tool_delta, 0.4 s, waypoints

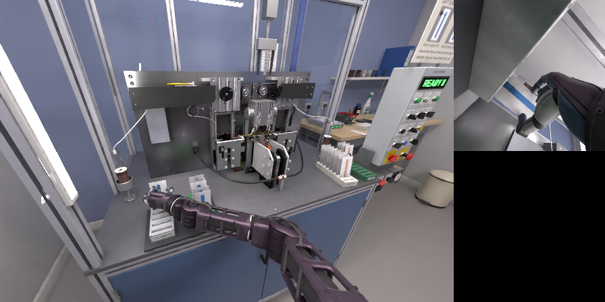R -256 395 478, -35 3 93, -94 0 -35, 31, tips 13 10 94, 13 69 95, 5 36 57, -8 34 51, -18 33 46. Base. Head -20 26. Camera 496, 0 44 90, 100 0 0

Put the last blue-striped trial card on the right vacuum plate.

R463500495500498500485t500503500i500497499m500501497r500500497l500500498 B500500500
